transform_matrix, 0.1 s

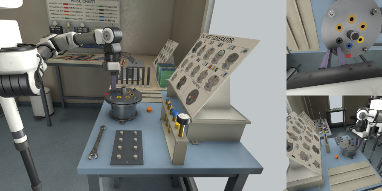R 552 131 968, 0 0 -100, -4 -100 0, 20. Camera 485 -579 1237, 26 88 -40, 96 -26 5
matrix: 0.999 -0.040 0.001 0.552 -0.040 -0.999 0.004 0.131 0.001 -0.004 -1.000 0.968; gripper: 0.020

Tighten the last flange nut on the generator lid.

matrix: 0.885 0.465 -0.001 0.552 0.465 -0.885 -0.005 0.131 -0.003 0.004 -1.000 0.968
